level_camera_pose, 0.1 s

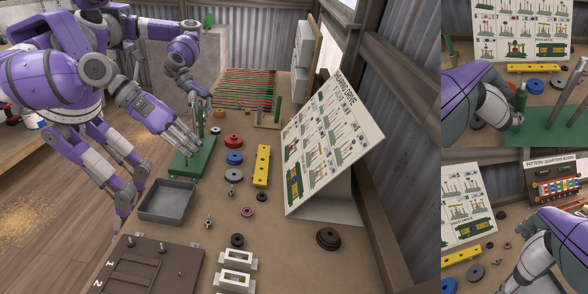R -90 326 518, 45 82 35, 61 0 -79, 96, tips 15 -12 123, 21 106 124, 4 106 125, -13 107 122. L -70 430 786, -1 80 -60, -100 2 4, 4, tips 15 -34 124, 15 -61 125, 7 -45 63, -10 -43 56. Base. Camera 529, 0 58 82, 100 0 0
R478582379545582535561500421096t500500500i500500500m500500500r500500500 L483608446499580440400502504004t500500500i500500500m500500500r500500500 B500500500

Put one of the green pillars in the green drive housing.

Ri499500500m500492500r500496501 L483607446499580440400502504000t501489497i502511497r500501500
